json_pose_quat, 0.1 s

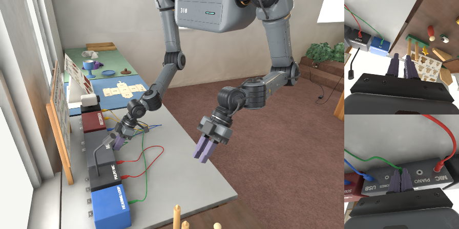R 421 -152 59, 46 -19 -86, 38 93 0, 8. L 368 286 236, 57 -5 -82, 9 100 0, 19. Base. Camera 825 613 699, -62 -62 -49, -72 70 2
{"right": {"position": [0.421, -0.152, 0.059], "rotation": [0.255, 0.184, 0.948, -0.052], "gripper": 0.008}, "left": {"position": [0.368, 0.286, 0.236], "rotation": [0.298, 0.041, 0.954, -0.013], "gripper": 0.019}, "base": [0.000, 0.000, 0.000]}

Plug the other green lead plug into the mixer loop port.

{"right": {"position": [0.432, -0.156, 0.063], "rotation": [0.269, 0.184, 0.944, -0.053], "gripper": 0.000}, "left": {"position": [0.371, 0.285, 0.237], "rotation": [0.299, 0.040, 0.953, -0.014]}}
